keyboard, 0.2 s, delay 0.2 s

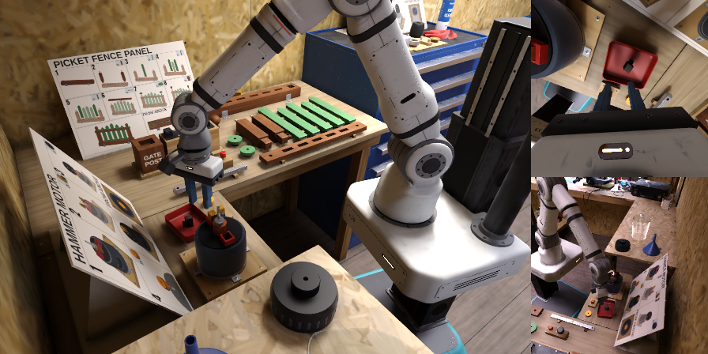R -142 542 654, 0 100 0, -91 0 42, 30. Camera 614, 1 58 81, 100 -2 0

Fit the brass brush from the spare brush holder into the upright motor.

> d14 f2 w8 q19
